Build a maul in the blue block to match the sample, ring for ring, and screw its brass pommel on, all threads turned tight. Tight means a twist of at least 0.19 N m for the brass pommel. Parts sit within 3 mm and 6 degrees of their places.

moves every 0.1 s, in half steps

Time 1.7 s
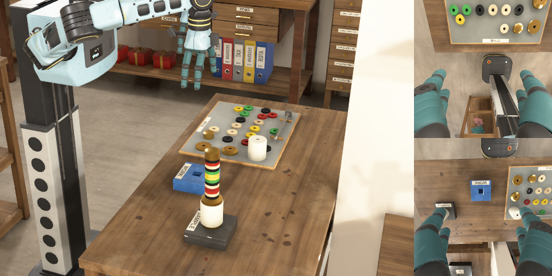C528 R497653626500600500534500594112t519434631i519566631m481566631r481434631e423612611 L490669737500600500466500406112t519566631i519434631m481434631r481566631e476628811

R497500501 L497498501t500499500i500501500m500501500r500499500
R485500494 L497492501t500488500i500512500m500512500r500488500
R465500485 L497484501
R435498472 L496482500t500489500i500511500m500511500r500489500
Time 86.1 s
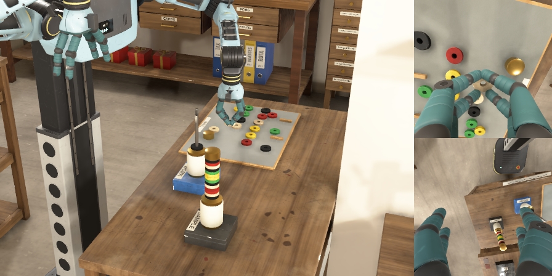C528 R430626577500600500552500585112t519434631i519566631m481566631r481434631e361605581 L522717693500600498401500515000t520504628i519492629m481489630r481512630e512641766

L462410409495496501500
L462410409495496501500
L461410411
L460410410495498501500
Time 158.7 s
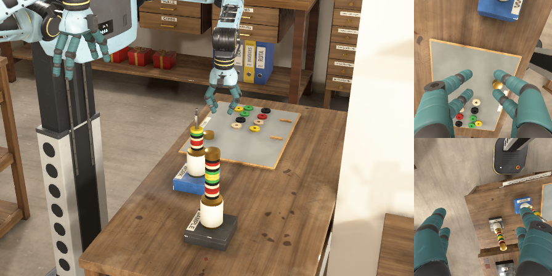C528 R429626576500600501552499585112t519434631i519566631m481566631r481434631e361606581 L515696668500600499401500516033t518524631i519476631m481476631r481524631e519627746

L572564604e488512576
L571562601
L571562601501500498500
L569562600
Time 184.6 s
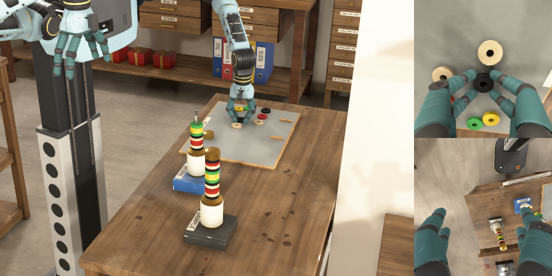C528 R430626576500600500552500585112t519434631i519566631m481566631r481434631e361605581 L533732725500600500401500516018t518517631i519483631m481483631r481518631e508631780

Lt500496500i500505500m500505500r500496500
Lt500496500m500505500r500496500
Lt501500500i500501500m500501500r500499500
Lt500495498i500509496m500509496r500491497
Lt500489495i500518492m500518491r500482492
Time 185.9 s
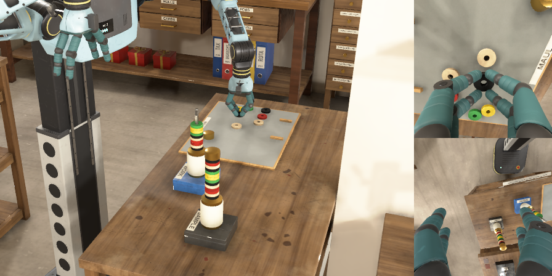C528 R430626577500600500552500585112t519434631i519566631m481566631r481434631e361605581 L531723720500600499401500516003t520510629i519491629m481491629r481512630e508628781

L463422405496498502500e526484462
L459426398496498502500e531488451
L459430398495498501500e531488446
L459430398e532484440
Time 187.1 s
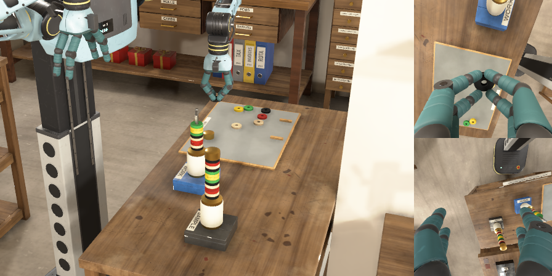C528 R430626576500600500552500586112t519434631i519566631m481566631r481434631e361605581 L510684666499600492401500512002t520509629i519491629m481492629r481512630e520618745

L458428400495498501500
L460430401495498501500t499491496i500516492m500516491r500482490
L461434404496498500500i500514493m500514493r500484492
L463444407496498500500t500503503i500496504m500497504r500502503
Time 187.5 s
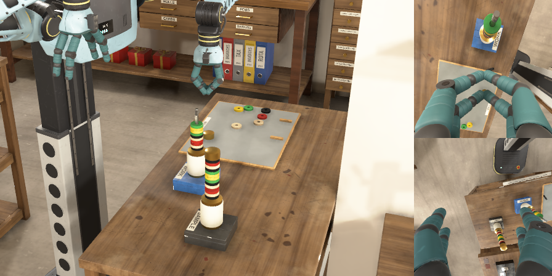C528 R429626576500600500552500585112t519434631i519566631m481566631r481434631e361605581 L503672648499600490401500510000t519507628i519496627m481496627r481507628e518614728

L474464437496498500500t500502503i500497504
Lt500501503i500498503m500499503r500500502
L498496496t500498501i500502502m500502501r500497501
Lt500496500r500496500
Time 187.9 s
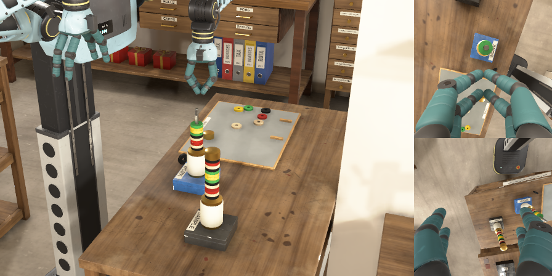C528 R429626576500600500552500585112t519434631i519566631m481566631r481434631e361605581 L499667639499599489400500509000t519509631i519493631m481494631r481508631e516612721

Lt500496499i500505498m500506498r500494498
Lt500490495i500515492m500516492r500485492
Lt500492496i500513494m500514494r500487494
Lt500497499i500505498m500506498r500495498
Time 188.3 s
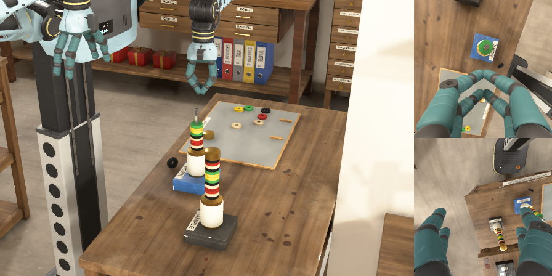C528 R429626576500600500552500585112t519434631i519566631m481566631r481434631e361605581 L499667639499599488400500509000t519506631i519495631m481495631r481506631e516612721

Li500504498m500505498
Lt500498499r500496498
hold
Lm500505498
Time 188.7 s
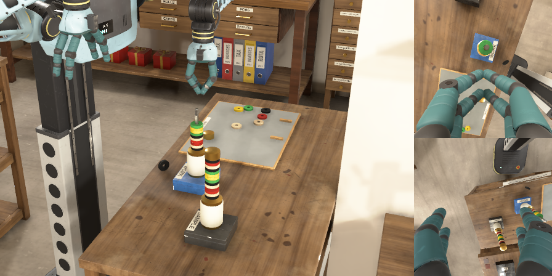C528 R429626576500600500552500585112t519434631i519566631m481566631r481434631e361605581 L499667639499599488400500509000t519507631i519494631m481495631r481507631e516612721

Li500504498
hold
hold
Lm500504498
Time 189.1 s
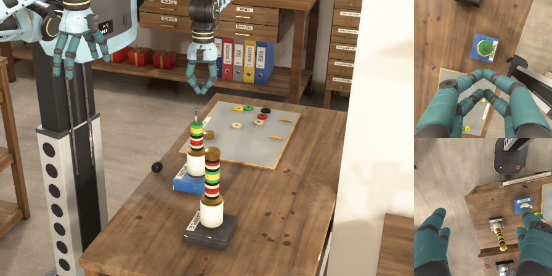C528 R429626576500600500552500585112t519434631i519566631m481566631r481434631e361605581 L499667639499599488400500509000t519507631i519494631m481495631r481508631e516612721

hold
Lt500498499r500496498
Li500504498
hold
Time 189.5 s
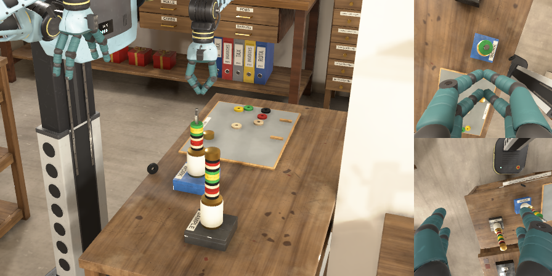C528 R429626576500600500552500585112t519434631i519566631m481566631r481434631e361605581 L499667639499599488400500509000t519507631i519494631m481495631r481508631e516612721

hold
Lm500504498
hold
hold
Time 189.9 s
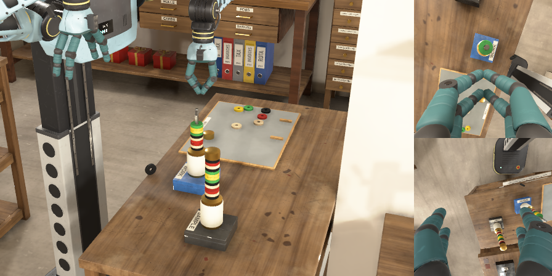C528 R429626576500600500552500585112t519434631i519566631m481566631r481434631e361605581 L499667639499599488400500509000t519507631i519494631m481495631r481508631e516612721

Li500503498
Lm500503498
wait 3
Lr500497498
hold
L498500503t500499499
L491508504500506500500t500502499i500499499m500499499r500501499
L481520505501514498500t500510501i500490501m500489501r500510501
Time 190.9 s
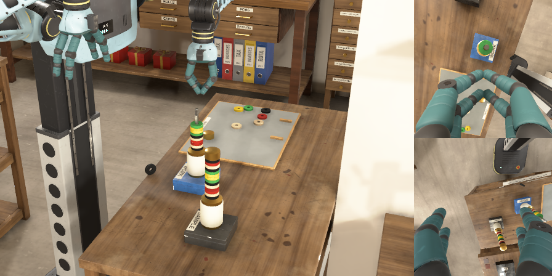C528 R429626576500600500552500585112t519434631i519566631m481566631r481434631e361605581 L499668639499599488401500510000t519508630i519494630m481494630r481508630e516613721

L466536506503524499500t500515501i500483501m500482501r500516501
L456548505504534498500t500514501
L449556505504540498500t500508500m500490500
L447560504504542498500r500503500
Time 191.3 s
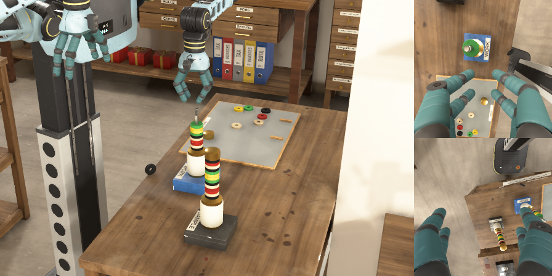C528 R429626576500600500552500585112t519434631i519566631m481566631r481434631e361605581 L494674640498600490403501525027t519522631i519479631m481479632r481522631e515616718

L446562506504542498500t499500500i500499500m500499500
L446562506504542498500t500499500
L446562506504544498500t500499500
L446562506504544498500m500501500r500499500e483522465
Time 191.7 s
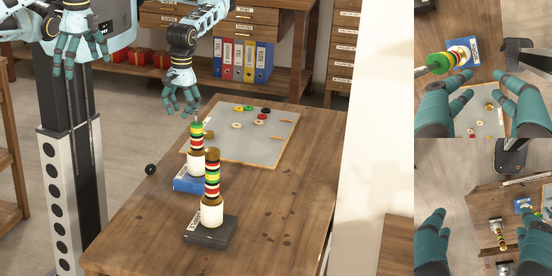C528 R429626576500600500552500585112t519434631i519566631m481566631r481434631e361605581 L484686640498600494413501549030t519523631i519477631m481477631r481523631e513621713

L446562506505542496500i500501500
L446562506504542498500
L446564506504542498500
L449568505504540498500
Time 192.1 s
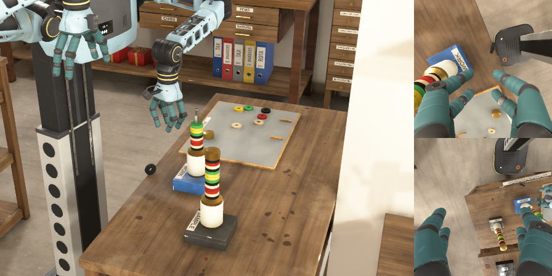C528 R429626576500600500552500585112t519434631i519566631m481566631r481434631e362605581 L474698641499600498432501573029t519523631i519478631m481477631r481522631e510626708

L454576504504534498500
L461582500501526498500
L469582498500518500500
L478578499500510500500e474538478
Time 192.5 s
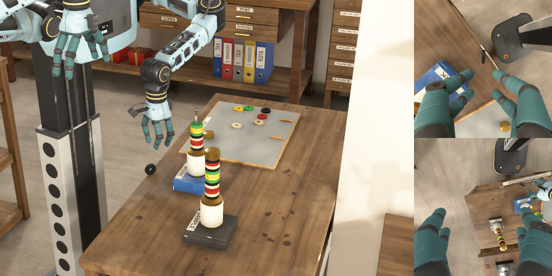C528 R429626576500600500552500585112t519434631i519566631m481566631r481434631e362605581 L466713641500600500446500584028t519523631i519478631m481478631r481522631e505633702

L484566500500506500500
L491550499
L495532501
L496520502
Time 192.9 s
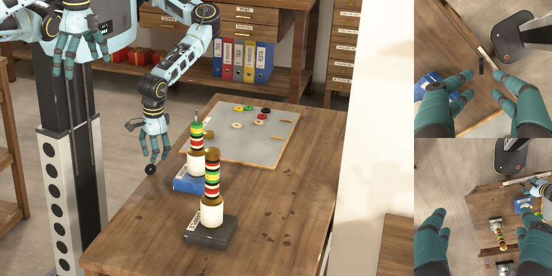C528 R429626576500600500552500585112t519434631i519566631m481566631r481434631e362605581 L464723640500600501448499585028t519523631i519478631m481478631r481522631e501638700

hold
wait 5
L500498504
hold
hold
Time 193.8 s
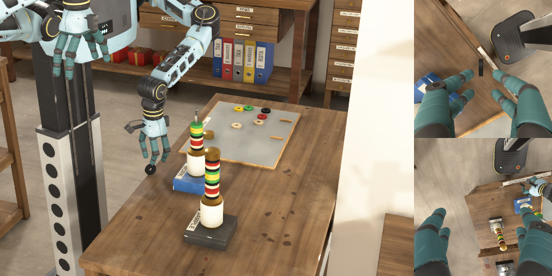C528 R429626576500600500552500585112t519434631i519566631m481566631r481434631e362605581 L464724641500600500448500585028t519523631i519478631m481478631r481522631e501639700

L501500503
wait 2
L500506504
L501512503
L501520503
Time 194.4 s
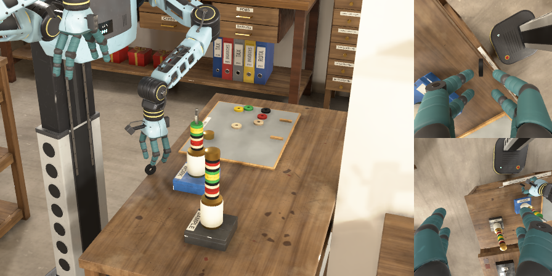C528 R429626576500600500552500585112t519434631i519566631m481566631r481434631e362605581 L464725641500600500448500585028t519523631i519478631m481478631r481522631e501640700

L502522501
L502520501
L502516501
L500510500
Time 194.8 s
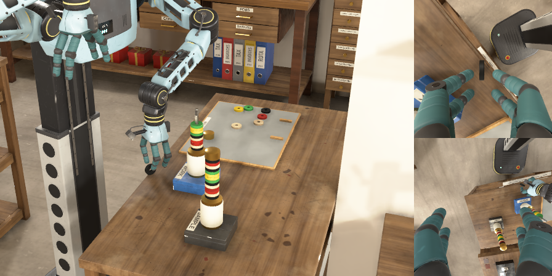C528 R429626576500600500552500585112t519434631i519566631m481566631r481434631e362605581 L465729640500600501448499585028t519523631i519478631m481478631r481522631e500642700

L500506500
hold
hold
hold
Lt500495500i500505500m500506500r500495500
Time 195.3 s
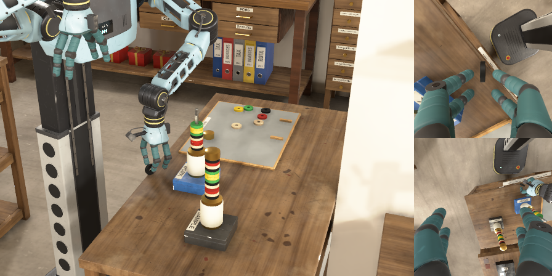C528 R429626576500600500552500585112t519434631i519566631m481566631r481434631e362605581 L465730640500600500448500585028t519522631i519478631m481478631r481522631e499642700

hold
Lt500495500i500505500m500506500r500495500
Lt500495500i500505500m500506500r500495500
Lt500495500i500505500m500506500r500495500
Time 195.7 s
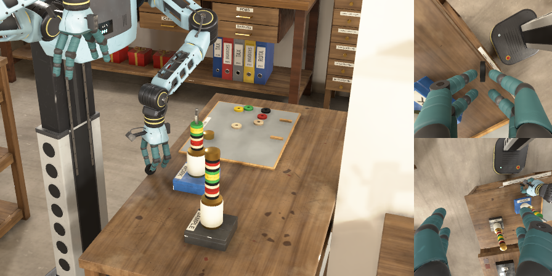C528 R429626576500600500552500585112t519434631i519566631m481566631r481434631e362605581 L465730640500600500448500585017t519516631i519483631m481484631r481517631e499642700

Lt500495500i500505500m500506500r500495500
Lt500495500i500505500m500506500r500495500
Lt500495500i500505500m500506500r500495500
Lt500495500i500505500m500506500r500495500
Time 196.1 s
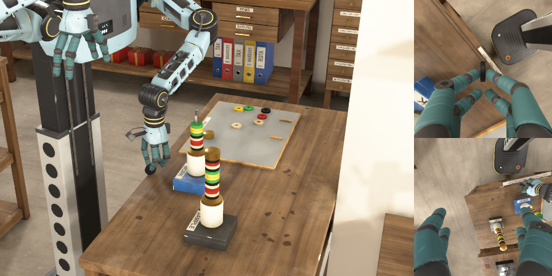C528 R429626576500600500552500585112t519434631i519566631m481566631r481434631e362605581 L465730640500600500448500585006t519511631i519489631m481491631r481511631e499642700

Lt500500499i500500499r500495500
Lr500495500
Lt500493497i500511496m500508496r500492496
Lt500487495i500520491m500517490r500484491
Lt500483492i500526487m500524485r500478486
